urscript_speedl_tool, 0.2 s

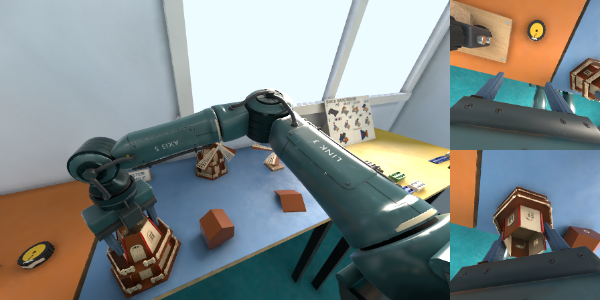R -204 345 207, 0 100 1, 61 -1 80, 71. L -466 279 101, 0 100 1, 92 0 39, 84. Base. Camera 450, 0 50 87, 100 0 0

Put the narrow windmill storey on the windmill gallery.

speedl(in_tool([0.000, 0.005, 0.054, -0.04, -0.06, 0.00]), a=5) # right
rq_move(117) # right
speedl(in_tool([0.000, 0.000, 0.000, 0.00, 0.00, 0.00]), a=5) # left
rq_move(60) # left
set_base([0.000, 0.000, 0.00])
